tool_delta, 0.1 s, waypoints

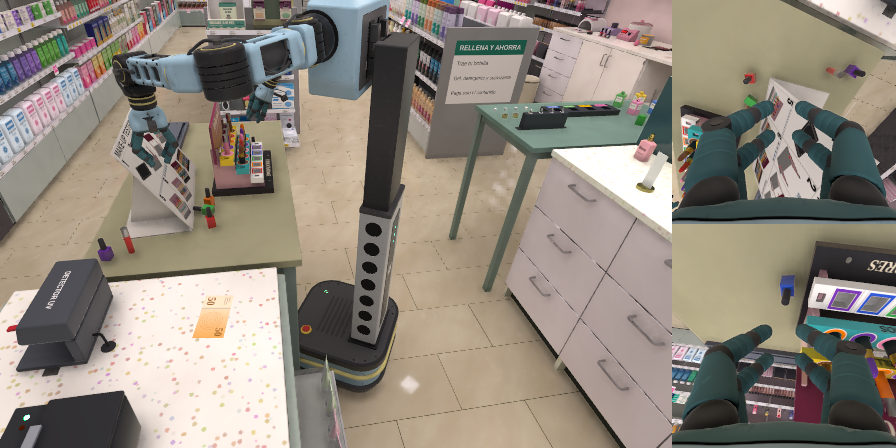R -302 553 1481, -47 88 0, 23 12 -96, 23, tips 18 -20 131, 19 20 131, -19 20 131, -19 -20 131. L -444 463 925, 1 100 1, -87 1 -49, 21, tips 18 19 130, 19 -18 130, -19 -18 130, -19 17 130. Base. Camera 1610, 2 58 81, 100 -3 0

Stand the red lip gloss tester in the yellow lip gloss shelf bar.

R519491526486512477499t500500500i500500500m500499500r500500500 L560563529499500469506t500503501i500497502m500496502r500504502 B500500500
